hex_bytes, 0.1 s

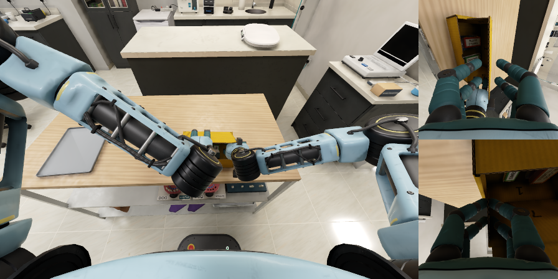R 102 498 355, 0 65 76, -100 -6 5, 0, tips 19 -7 131, 19 6 130, -19 7 131, -19 -6 130. L -27 378 270, -3 68 73, 2 -73 68, 23, tips 19 21 131, 19 -18 130, -19 -19 131, -19 20 131. Base. Head 0 52. Camera 624, 0 79 61, 100 0 0

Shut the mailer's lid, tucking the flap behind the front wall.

8007F8801800800800FFF8008008008008008008008008008008008007F38037FF7F67FC7FDC42800800800800800800800800800800800800800800800800800
